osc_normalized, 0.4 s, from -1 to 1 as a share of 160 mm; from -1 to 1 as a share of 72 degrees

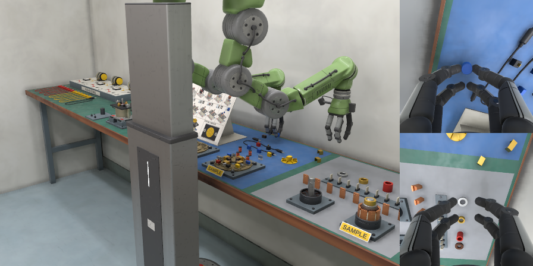R 460 -319 142, 0 1 -100, 99 12 0, 32, tips 19 -24 147, 18 24 146, -18 24 146, -18 -23 147. L 551 72 45, 0 0 -100, -94 -33 0, 17, tips 19 17 146, 18 -16 146, -18 -9 144, -18 8 144. Base. Camera -872 -1165 641, 59 75 -30, 78 -63 -2

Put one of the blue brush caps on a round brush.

[-0.098, 0.461, -0.161, 0.000, 0.002, 0.288, 0.49, 0.000, 0.000, 0.000, 0.000, 0.000, 0.000, 0.000, 0.000, 0.000, 0.000, 0.000, 0.000, -0.447, -0.003, 0.370, 0.001, 0.000, -0.052, 0.97, 0.000, 0.000, 0.000, 0.000, 0.000, 0.000, 0.000, 0.000, 0.000, 0.000, 0.000, 0.000, 0.000, 0.000, 0.000]
